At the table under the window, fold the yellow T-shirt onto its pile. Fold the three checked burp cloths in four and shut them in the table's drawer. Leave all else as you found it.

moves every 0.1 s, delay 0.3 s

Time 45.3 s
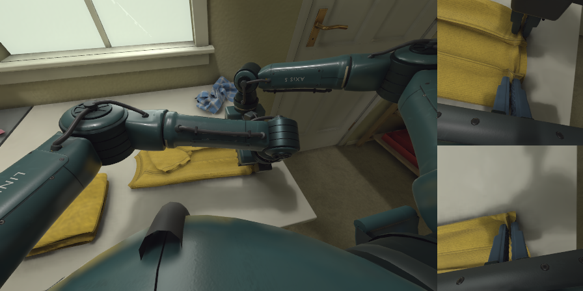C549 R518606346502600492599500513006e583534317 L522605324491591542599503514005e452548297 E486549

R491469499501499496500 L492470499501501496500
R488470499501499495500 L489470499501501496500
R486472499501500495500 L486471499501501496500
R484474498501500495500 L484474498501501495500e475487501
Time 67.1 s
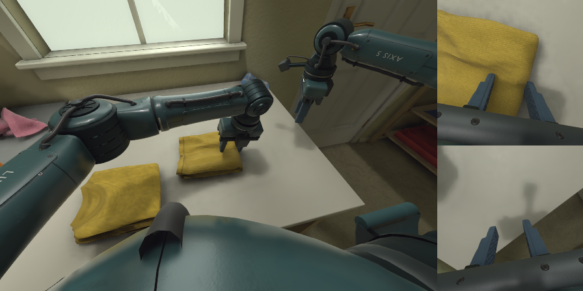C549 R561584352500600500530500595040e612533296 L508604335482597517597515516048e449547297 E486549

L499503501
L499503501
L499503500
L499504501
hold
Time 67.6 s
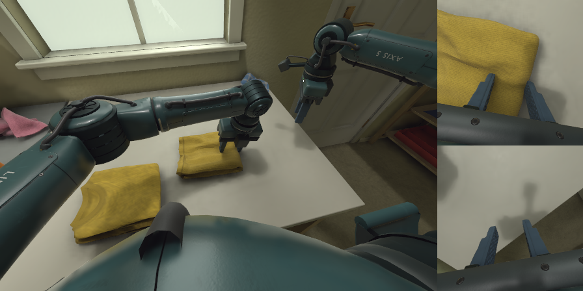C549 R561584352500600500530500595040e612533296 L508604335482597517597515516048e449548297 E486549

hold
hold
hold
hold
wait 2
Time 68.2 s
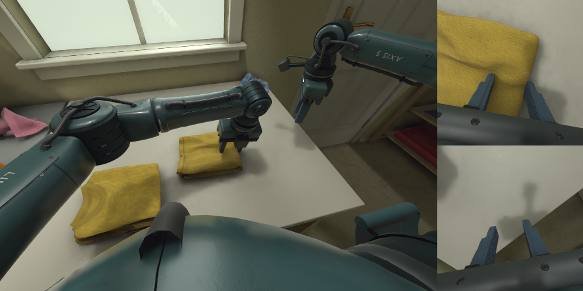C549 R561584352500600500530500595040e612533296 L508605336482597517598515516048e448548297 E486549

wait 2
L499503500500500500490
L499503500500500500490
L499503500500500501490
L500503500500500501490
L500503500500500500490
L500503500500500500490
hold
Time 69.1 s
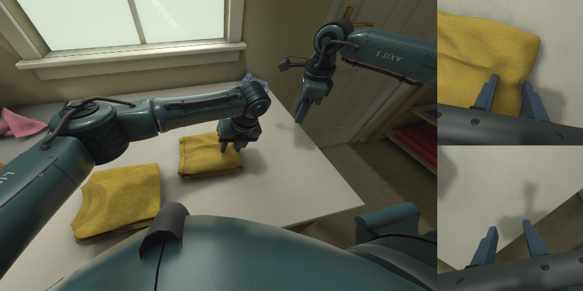C549 R561584352500600500530500595040e612533296 L508605336482597517598515516038e448548297 E486549

hold
L500502500499500500490
L500503500499500500490
L500503500500500500490
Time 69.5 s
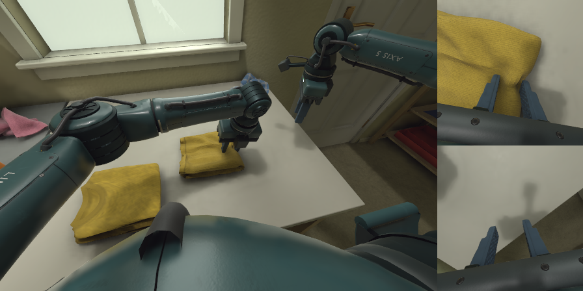C549 R561584352500600500530500595040e612533296 L508605336482597518597515516029e448548297 E486549

L500503500500500500490
L501503500500500499494
L501503500500500499494
L500503500500500500495
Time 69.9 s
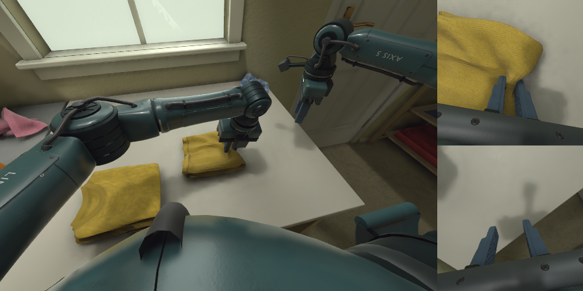C549 R561584352500600500530500595040e612533296 L507605336482597517597516516012e449548297 E486549

L500503500500501500495
L501504500500501500495
hold
L500503500
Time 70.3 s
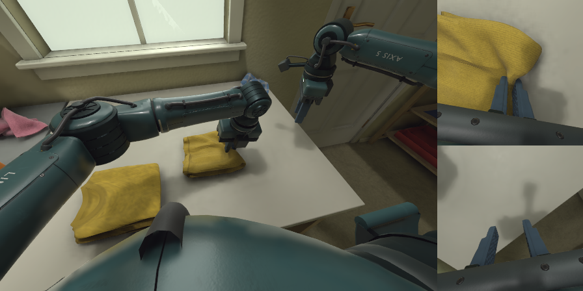C549 R561584352500600500530500595040e612533296 L507605336481597517597516517009e448548297 E486549

hold
hold
hold
hold
hold
hold
hold
L500504500
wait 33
L499497500499500499500
L498489500
L495479500
L493472499500500499500
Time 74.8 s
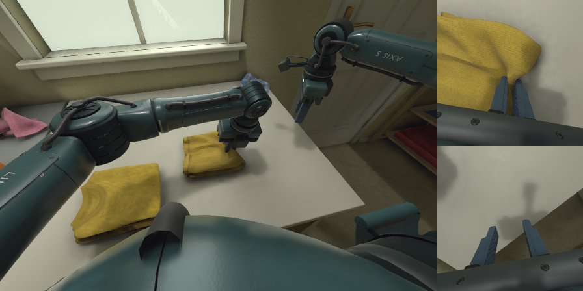C549 R561584352500600500530500595040e612533296 L507605336482597518597516516009e448548297 E486549

L490470499500500498500
L488472498500500498500
L486473498501500497500
L484473498501500497500e478485500
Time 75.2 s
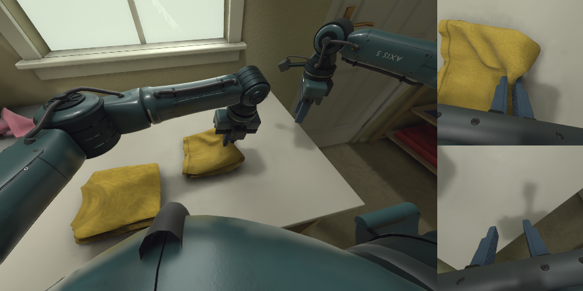C549 R561584352500600500530500595040e611533296 L505596335483597517598514516009e445545297 E486549

L483474498500500497500
L482475497500500497500
L481476497501501497500
L480477497501501497500
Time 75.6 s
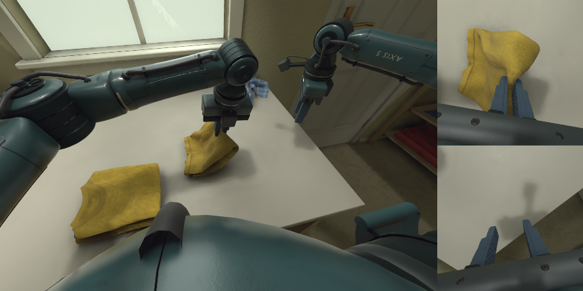C549 R561584352500600500530500595040e612533296 L499584335488598518598510516009e437539298 E486549

L479478496e475483494
L478479496500500498500e476478493
L478479495500500497500
L478480495500500497500
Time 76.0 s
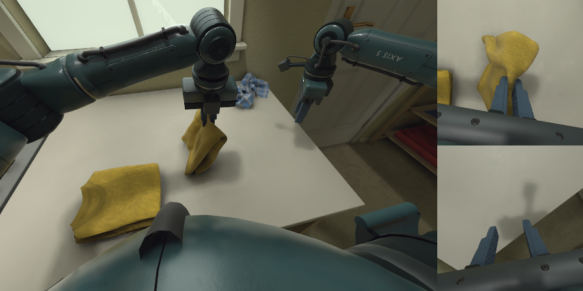C549 R561584352500600500530500595040e612533296 L491574333492598519599505516009e427535297 E486549

L478479494e478490491
L478480494500500499500e479481489
L480481494e480480488
L482484494
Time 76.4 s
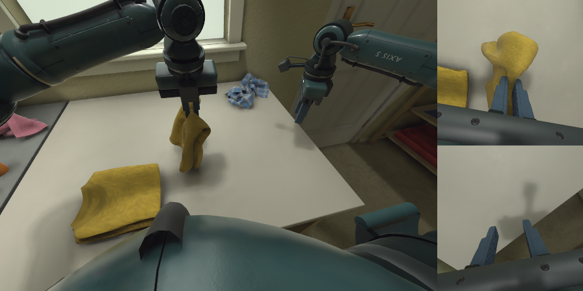C549 R561584352500600500530500595040e612533296 L481565331496598520599501516009e417529293 E486549

L486489496
L491492497
L496496499
L499498500
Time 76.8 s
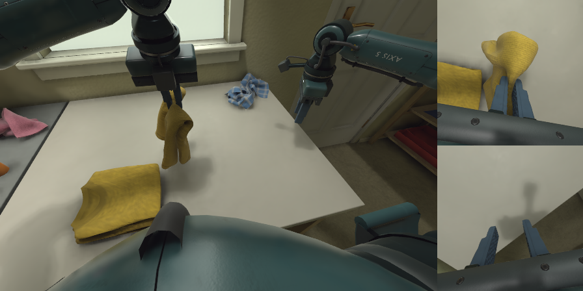C549 R561584352500600500530500595040e612533296 L473558329496598520599501516009e409522289 E486549

hold
L500500500
L500500500500501500500
hold
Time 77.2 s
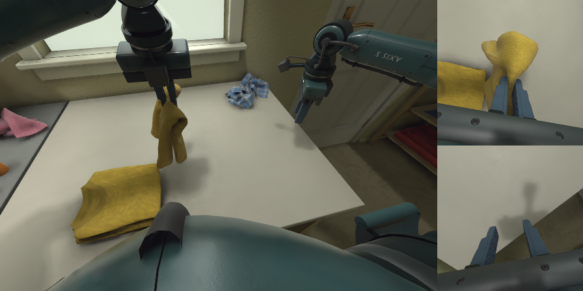C549 R561584352500600500530500595040e612533296 L471556328496598520599501516009e407522288 E486549

hold
hold
hold
hold
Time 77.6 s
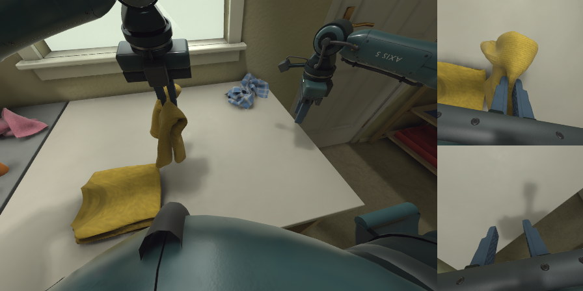C549 R561584352500600500530500595040e612533296 L471556328496598520599501515009e407522288 E486549

hold
hold
hold
hold
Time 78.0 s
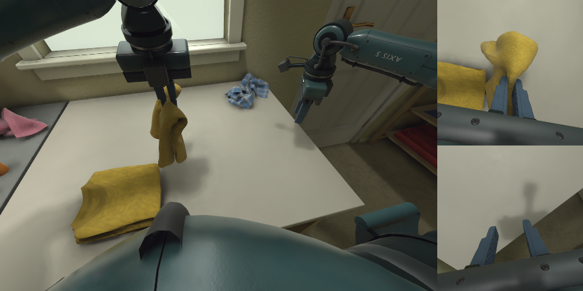C549 R561584352500600500530500595040e612533296 L471556328496598520599501515009e407522288 E486549

hold
hold
hold
hold
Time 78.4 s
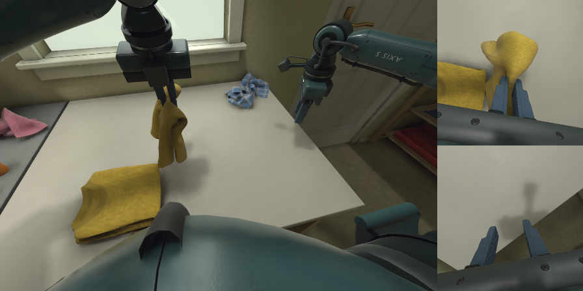C549 R561584352500600500530500595040e612533296 L471556328496598520599501515009e407522288 E486549

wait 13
L498499499500504500500
L497497497500508500500
L495495496500513500500
L493495495500516500500
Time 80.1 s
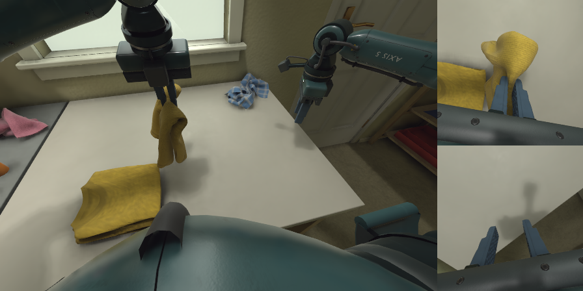C549 R561584352500600500530500595040e612533296 L471556328496598520599501515009e407522288 E486549

L492495494500518500500
L492494494500518500500
L492495494500518500500
L492495494500518500500
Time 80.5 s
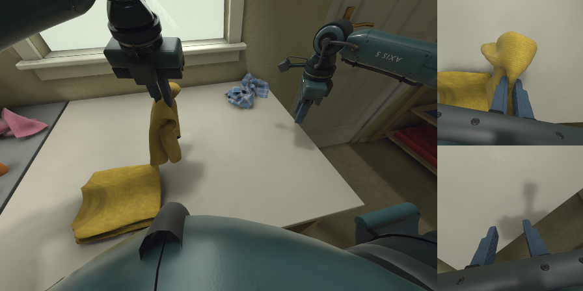C549 R561584352500600500530500595040e612533296 L468554326500598520600501495009e403522286 E486549

L491495494500518500500
L491495493500518500500
L491496493500518500500
L491496493500518500500
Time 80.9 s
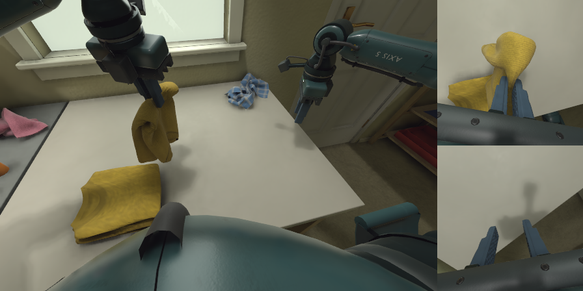C549 R561584352500600500530500595040e612533296 L465552324505598520595501469009e398524284 E486549

L490496493500518500500
L489497492500518500500
L489497492500518500500
L489497492500518500500e489500490
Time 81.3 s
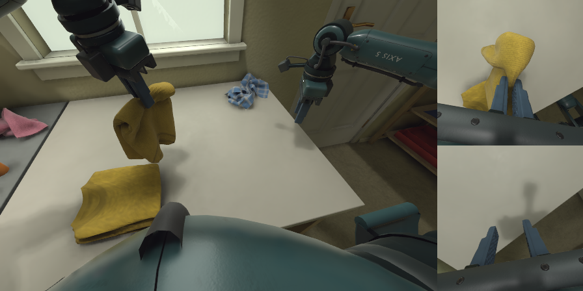C549 R561584352500600500530500595040e612533296 L461550321510598518584501446009e394525281 E486549

L489497491500518500500
L488496491500518500500e488498488
L487497491500518500500e489494487
L487497491500518500500
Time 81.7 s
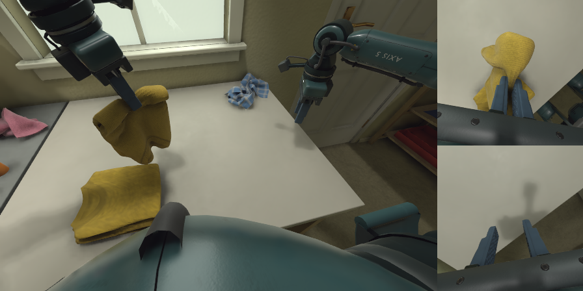C549 R561584352500600500530500595040e612533296 L456549318515598515567501426008e389527277 E486549

L487497491500518500500
L487498491500518500500
L487499490500518500500
L487499490500518500500e491498488
